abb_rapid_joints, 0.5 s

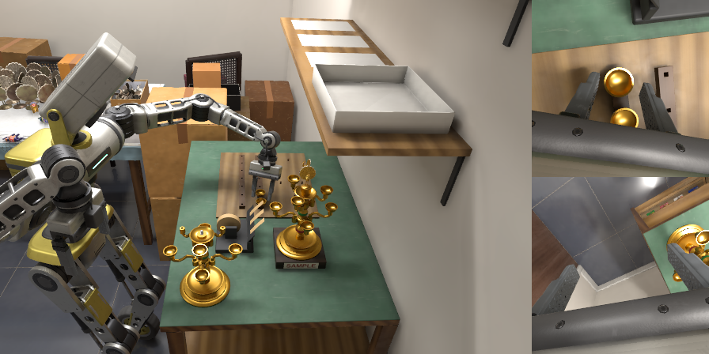R joints 156 73 -115 118 -54 115 -131, 280 -319 348, 0 0 -100, 0 100 0, 110. L joints 86 51 -100 66 -64 75 -85, 523 305 61, -3 -38 -93, -100 9 0, 51. Torso joints 428. Base. Camera 735 -818 966, -14 80 -58, 98 21 5
T_ROB_R: MoveAbsJ [156.2,73.0,-114.9,118.0,-54.2,115.2,-131.0], vmax, fine, tool0;
T_ROB_R: g_MoveTo 110.0;
T_ROB_L: MoveAbsJ [86.5,50.6,-99.8,66.2,-64.3,74.6,-84.9], vmax, fine, tool0;
T_ROB_L: g_MoveTo 50.6;
Set_torso [427.7];
Set_base [0.0,0.0,0.0];

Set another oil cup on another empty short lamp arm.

T_ROB_L: MoveAbsJ [83.9,49.4,-99.9,65.1,-64.5,72.5,-86.1], vmax, fine, tool0;
